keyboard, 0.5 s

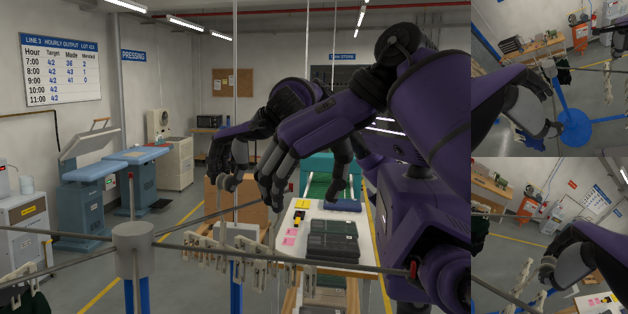R -39 337 1251, -19 97 12, -72 -22 66, 40, tips 26 47 217, 37 115 220, 7 111 219, -22 106 213, -48 110 191. L 146 242 812, 1 96 28, 100 0 -3, 90, tips 26 -24 218, 37 -140 220, 7 -140 220, -22 -141 213, -48 -144 191. Camera 1886, 0 20 98, 100 0 0

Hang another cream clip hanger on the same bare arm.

R> d62 f6 s52 e5 x15
